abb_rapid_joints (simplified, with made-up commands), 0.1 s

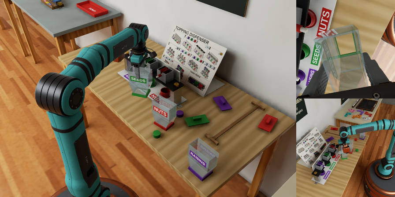R joints -32 -3 103 0 80 -94, 536 297 223, -1 0 -100, -81 -58 0, 58. Base. Camera -52 -683 1000, 41 65 -64, 83 -56 -4
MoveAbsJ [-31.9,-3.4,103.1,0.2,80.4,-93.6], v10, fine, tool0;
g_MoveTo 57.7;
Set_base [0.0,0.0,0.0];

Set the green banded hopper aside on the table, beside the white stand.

MoveAbsJ [-27.2,-3.0,98.0,-0.4,85.3,-93.3], v400, fine, tool0;
g_MoveTo 47.6;
